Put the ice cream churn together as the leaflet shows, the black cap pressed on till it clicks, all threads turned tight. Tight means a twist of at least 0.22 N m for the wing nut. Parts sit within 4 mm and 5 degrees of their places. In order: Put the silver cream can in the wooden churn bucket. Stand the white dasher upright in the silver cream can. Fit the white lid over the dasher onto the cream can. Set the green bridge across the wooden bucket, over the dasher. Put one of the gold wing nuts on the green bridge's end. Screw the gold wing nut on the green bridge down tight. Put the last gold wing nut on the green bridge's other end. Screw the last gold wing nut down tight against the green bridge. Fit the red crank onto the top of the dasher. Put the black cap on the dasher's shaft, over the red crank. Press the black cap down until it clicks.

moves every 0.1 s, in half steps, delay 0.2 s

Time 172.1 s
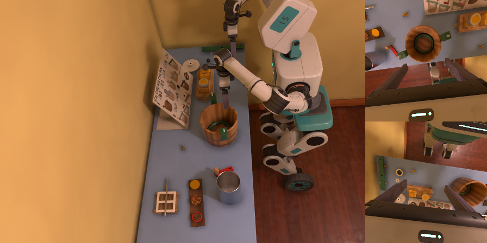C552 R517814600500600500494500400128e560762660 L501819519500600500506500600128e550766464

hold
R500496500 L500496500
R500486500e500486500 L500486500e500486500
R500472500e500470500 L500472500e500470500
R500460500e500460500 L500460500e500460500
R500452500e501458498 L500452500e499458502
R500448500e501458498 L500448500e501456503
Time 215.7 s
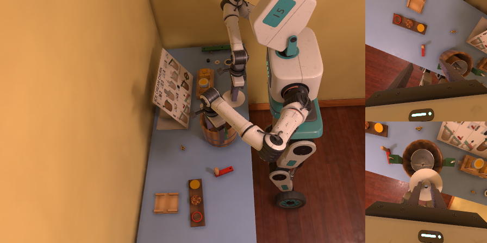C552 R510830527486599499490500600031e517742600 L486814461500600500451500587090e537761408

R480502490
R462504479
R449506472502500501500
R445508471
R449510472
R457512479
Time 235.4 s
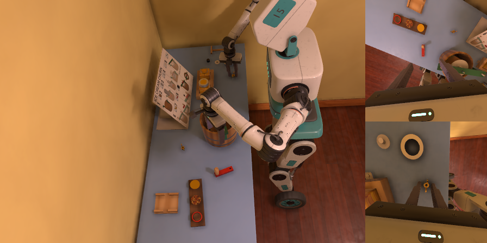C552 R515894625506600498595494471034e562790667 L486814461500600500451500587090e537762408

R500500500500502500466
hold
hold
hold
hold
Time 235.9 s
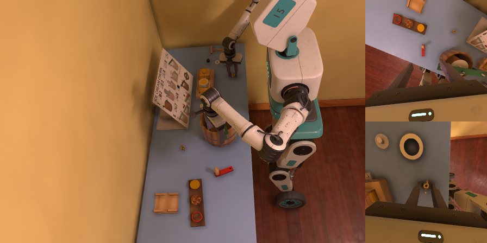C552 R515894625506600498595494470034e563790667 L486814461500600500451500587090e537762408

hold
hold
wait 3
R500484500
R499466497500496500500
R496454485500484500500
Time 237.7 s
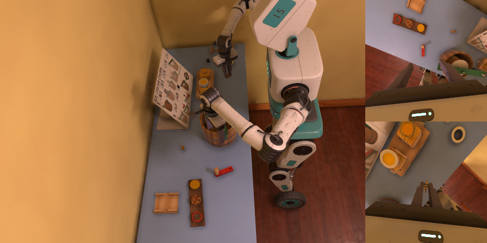C552 R505861594504600502588496547017e539778657 L486814461500600500451500587090e537762408

R460432402500452500500
R460436402499448502500
R460440402499444502500
R461450409499440502500
R466464420500438500500
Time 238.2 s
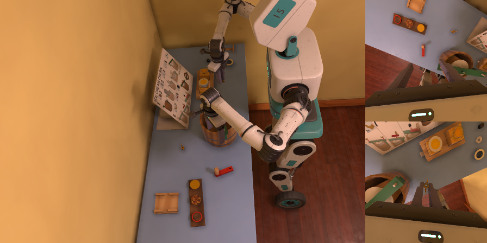C552 R495842567503600503556496583017e518769635 L486814461500600500451500587090e537762408

R476484445500446500500e478492446
R486502470499460502500
R493506487499478502500
hold
hold
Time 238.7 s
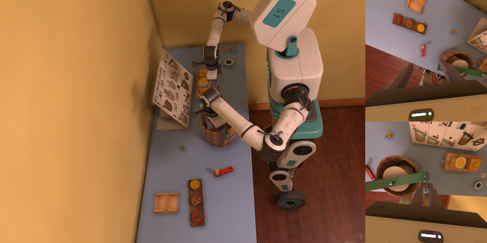C552 R488835549501600505509495599017e510765617 L486814461500600500451500587090e537762408

hold
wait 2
R488504501
R477508502
R479514501
R487516500
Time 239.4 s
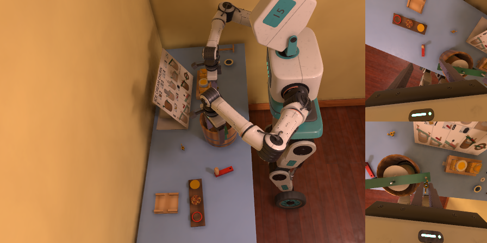C552 R486835548500600505506495600017e510766617 L486814461500600500451500587090e537762408

R493516501499500502500
R497512501
R500510500
R500510500
hold
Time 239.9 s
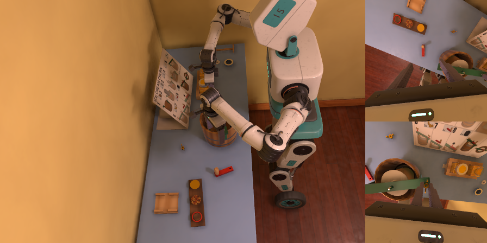C552 R483839549500600504506496600017e509768616 L486814461500600500451500587090e537762408

hold
hold
R499508502
R499514502501500498535
hold
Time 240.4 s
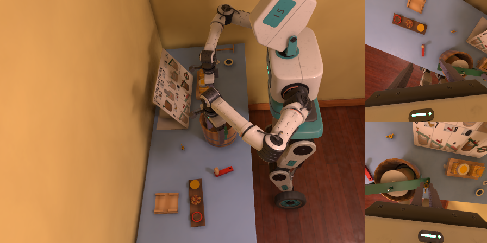C552 R483840548500600504506496600017e509769616 L486814461500600500451500587090e537762408

hold
R500500500
hold
hold
R496498504499500502500
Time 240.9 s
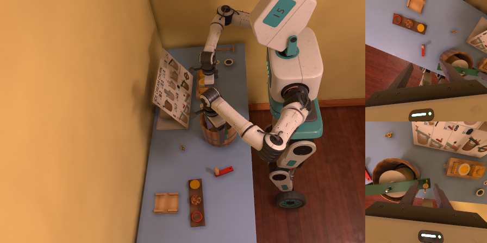C552 R483842549501600504506496600052e508770616 L486814461500600500451500587090e537762408

R470490523495500502500
R448484541491500500500
R463488542
R494496535
R510498534
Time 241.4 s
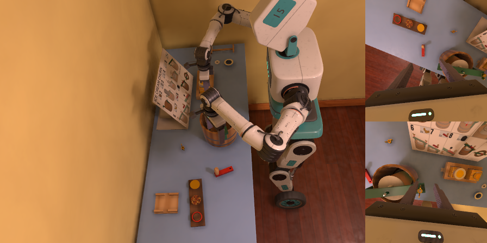C552 R476840554500600500506500600052e510771620 L486814461500600500451500587090e537762408

R516500535
R522500527
R528500512
R530500499
R532500494
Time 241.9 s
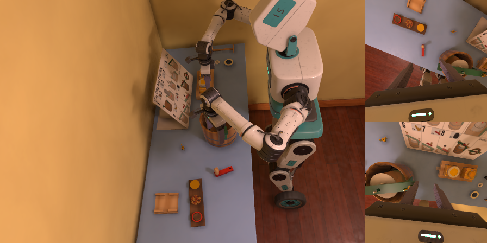C552 R479840562500600500506500600052e514771628 L486814461500600500451500587090e537762408

R545500482
R554500473
R534500468
R507500468
R490502466
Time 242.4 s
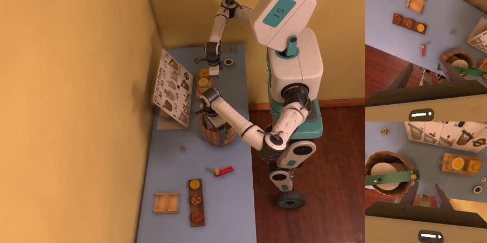C552 R490840558500600500506500600052e514770630 L486814461500600500451500587090e537762408

R484502465e487492469
R478500473e489492472
R473500487e491504482
R470500498e495508493
R467500508e498504499
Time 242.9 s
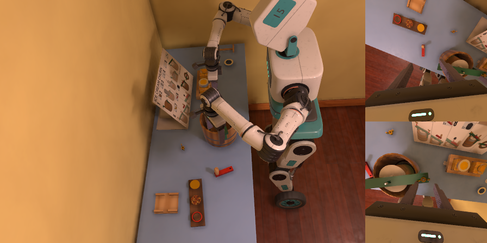C552 R487840551500600501506499600052e511769622 L486814461500600500451500587090e537762408

R453500517e501502503
R446500527
R466500532
R493500532
R510500534
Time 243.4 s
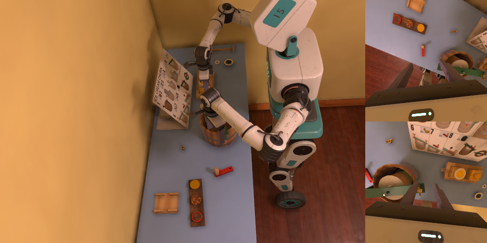C552 R476840554501600500506500600052e510770621 L486814461500600500451500587090e537762408

R518502536
R522502527
R528500512
R529500501
R532500494
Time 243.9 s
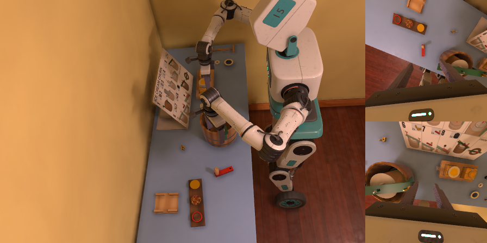C552 R479840562500600500506500600052e514771628 L486814461500600500451500587090e537762408

R545500482
R554500473
R534500468
R507500468
R491500464
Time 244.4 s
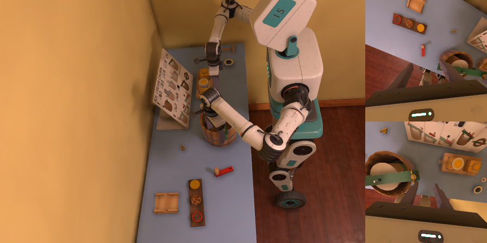C552 R490840558500600500506500600052e515770630 L486814461500600500451500587090e537762408

R485500463
R478500473
R472500488
R470500498
R471500504
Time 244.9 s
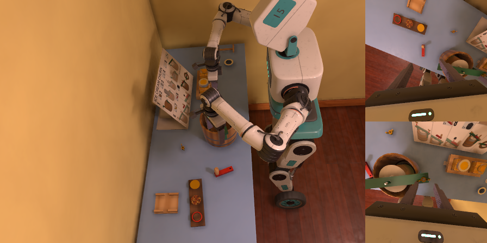C552 R487840551500600501506499600052e511770622 L486814461500600500451500587090e537762408

R482500504
R494500504
hold
hold
hold
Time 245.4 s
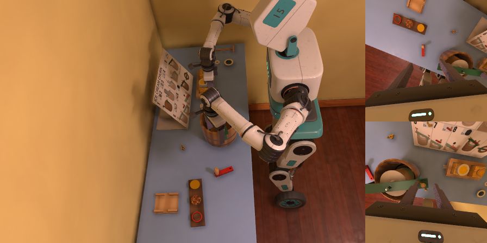C552 R482840551500600500506500600052e510770620 L486814461500600500451500587090e537762408

R472500515
R448500528
R463502533
R493502532
R510500534
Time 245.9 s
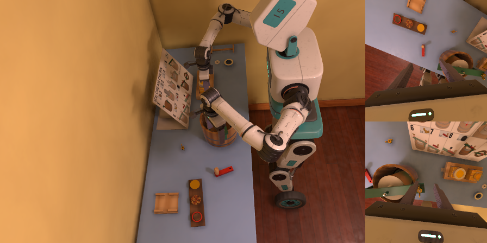C552 R476840554500600500506500600052e510771621 L486814461500600500451500587090e537762408

R516500535
R521500524
R528500512500500500500
R530500502
R532500494500500500500e506488505
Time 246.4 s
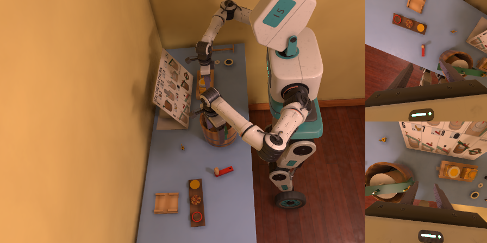C552 R479840562500600500506500600052e513771628 L486814461500600500451500587090e537762408

R545500482
R554500473
R536500469
R507500468
R488500465
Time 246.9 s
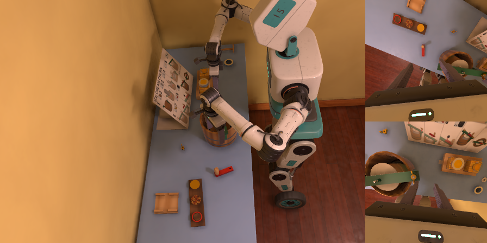C552 R490841558499600500507500600052e515769630 L486814461500600500451500587090e537762408

R484500465
R479500474
R473502487
R470502498
R468500506
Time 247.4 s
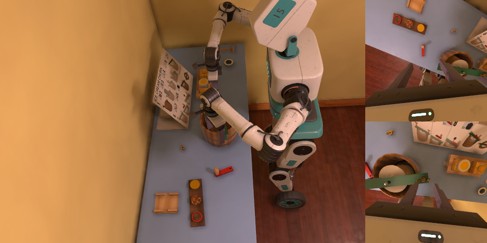C552 R487841551500600500506500600052e511769622 L486814461500600500451500587090e537762408

R453500517
R445500529
R466500532
R493500532
R510500534
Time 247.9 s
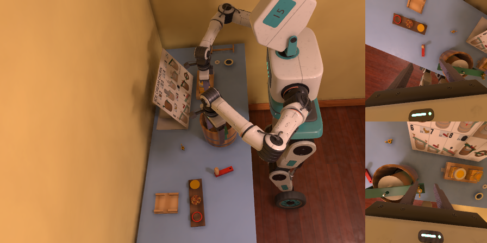C552 R476841555500600500506500600052e510771621 L486814461500600500451500587090e537762408

R516500535
R522502527
R528502512
R529500501
R532500494
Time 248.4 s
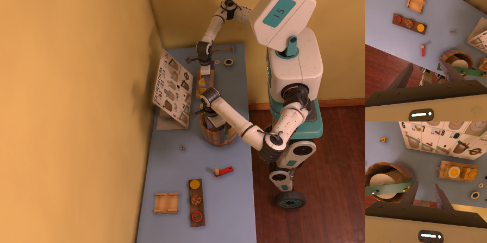C552 R479841562499600500507500600052e514771629 L486814461500600500451500587090e537762408

R545500482
R555500471
R534500468
R507500468
R490500466
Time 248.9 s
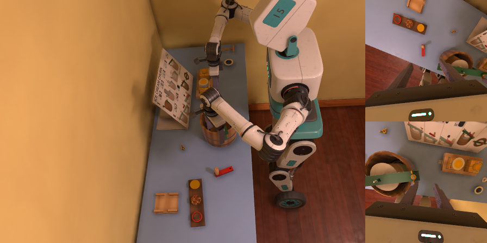C552 R490841558499600500506500600052e515770630 L486814461500600500451500587090e537762408

R484500465
R478500473
R473500487
R470500498
R471502504e498496495
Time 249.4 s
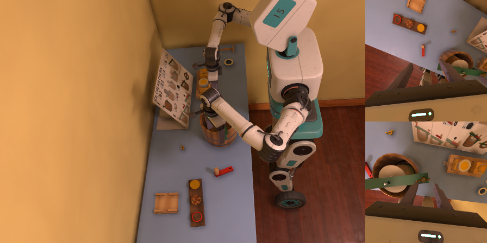C552 R487841551500600500506500600052e511770622 L486814461500600500451500587090e537762408

R482502496
R495504484
hold
R502500496
hold
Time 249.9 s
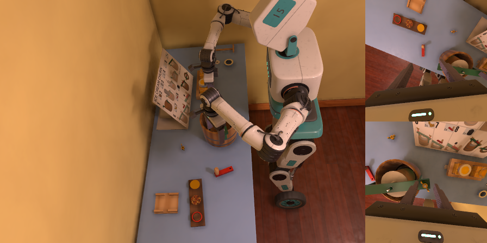C552 R482842549500600500506500600052e509770619 L486814461500600500451500587090e537762408

R500500500
hold
hold
R501510498
R501516498500500500460
R501512498501500498460
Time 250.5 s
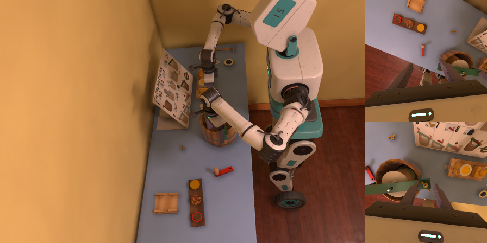C552 R482842548500600500506500600052e509770619 L486814461500600500451500587090e537762408

R500504500501500498460
hold
R502500501500500500461
hold
hold
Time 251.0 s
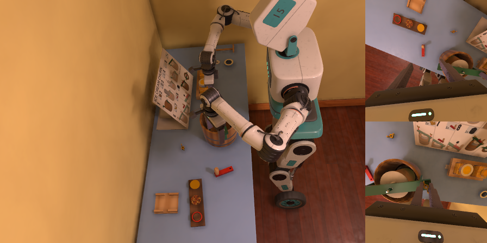C552 R483844548500600500506500600016e509771618 L486814461500600500451500587090e537762408

hold
R500500500500542500500
R500500500500584500500
R500500500500586500500
R501500498500570500500
R501500498500556500500
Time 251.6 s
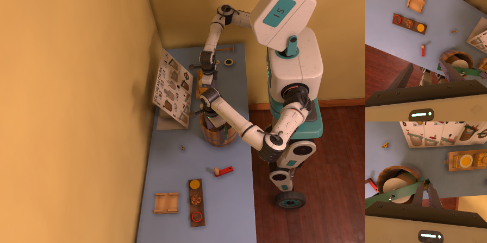C552 R483844548500600500536500593016e509770618 L486814461500600500451500587090e537762408

R501500498500546500500
R500500500500528500500
hold
hold
R500500500500504500536
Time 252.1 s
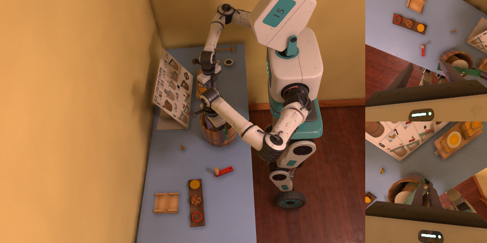C552 R483844548500600500574500567016e509769618 L486814461500600500451500587090e537762408

hold
hold
hold
hold
hold
hold
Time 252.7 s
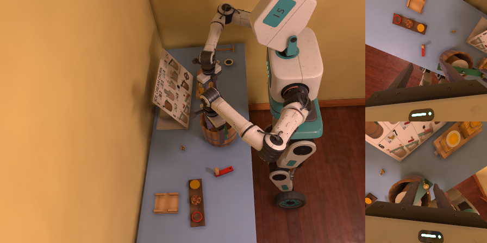C552 R483844548500600500575500566052e509769618 L486814461500600500451500587090e537762408

hold
R500484500 L487512509500488500500
R501466503500502500500 L470526521499472502500
R504454524500512500500 L452544534499456502500
R507450553500524500500 L436558544501446503460
R513448582500528500500 L424570554501442503460
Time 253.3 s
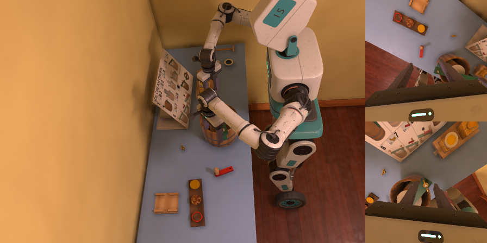C552 R483839549500600500576500565052e510767618 L482818464499600500439500579090e534761410

R515446604500528500500 L420580558501442503460e433504563
R519448614500526500500e568482588 L417584559501446503463
R522452618500524500500e572488583 L417586559502448505500
R522456618501524498500e573498577 L420588558502450505500
R523460619501524498500e575506569 L423590555501452503500
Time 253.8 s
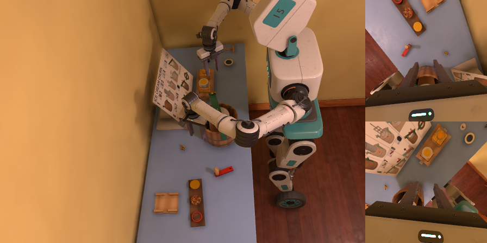C552 R487825574499600499590501543052e522762637 L461839479499600499407499538050e517762425

R522464616503524499500e573510559 L427590553501452503500
R522470607503524499500e567514549 L433592549502450505500
R519480588501516498500e554514536 L441592542502448505500
R513488564501508498500 L450588533500448504500
R505494534 L467574521500456504500
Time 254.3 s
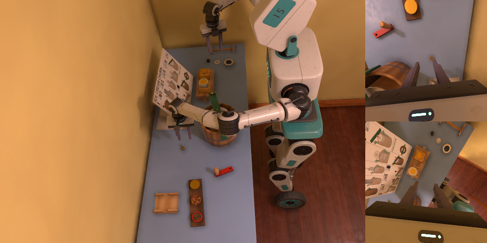C552 R492815605499600499597501522052e543764656 L441863493498600499400497492045e501774447

R502498510503502499500 L481556511502466505500
L490530502501480503500
hold
hold
L502500501
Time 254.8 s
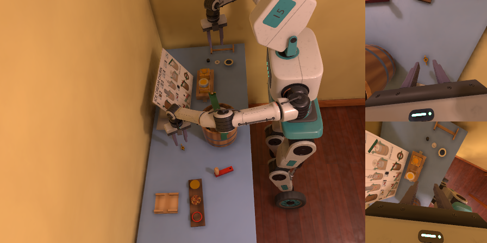C552 R494814611500600500598500520052e548766659 L435878497496600498408496461045e497786460

hold
hold
hold
L499524502
L498550504502500501489
L498564504
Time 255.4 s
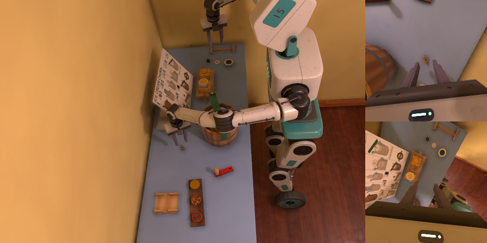C552 R494814611500600500598500520052e548765659 L435878497496600498408496462045e497786459

L497560501
L499548502
L499532502
L498514499
hold
